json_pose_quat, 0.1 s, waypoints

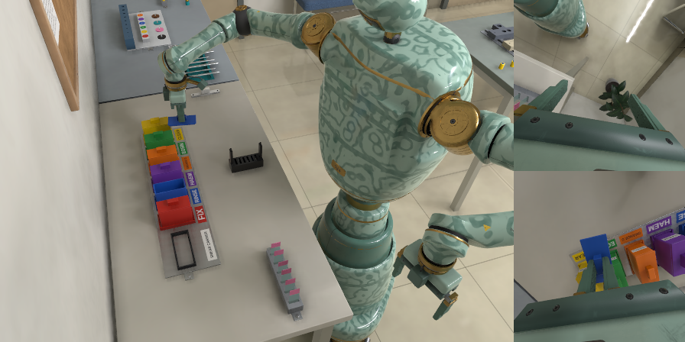R 425 -482 132, 0 0 -100, 42 91 0, 13. L 270 410 178, 1 -1 -100, 0 100 -1, 110. Base. Camera 822 631 1039, -37 -60 -71, -85 53 0
{"right": {"position": [0.425, -0.482, 0.132], "rotation": [0.001, 0.214, 0.977, 0.001], "gripper": 0.013}, "left": {"position": [0.270, 0.410, 0.178], "rotation": [0.003, -0.002, 1.000, -0.003], "gripper": 0.110}, "base": [0.000, 0.000, 0.000]}

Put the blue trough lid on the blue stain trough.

{"right": {"position": [0.462, -0.428, 0.138], "rotation": [0.001, 0.193, 0.981, 0.003], "gripper": 0.009}}
